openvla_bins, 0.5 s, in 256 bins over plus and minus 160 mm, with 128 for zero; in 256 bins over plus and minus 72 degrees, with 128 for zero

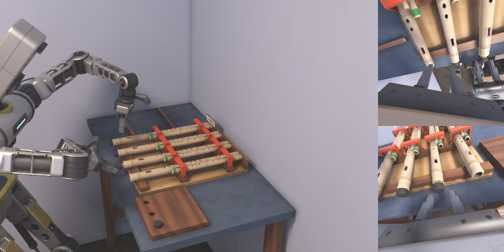R -300 164 1745, 74 40 54, 38 42 -83, 38. L -274 4 1843, -17 86 47, -14 45 -88, 40. Base. Camera 988, 0 -89 -45

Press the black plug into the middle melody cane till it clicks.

140 133 114 124 124 139 88 128 128 128 128 128 128 93 128 128 128
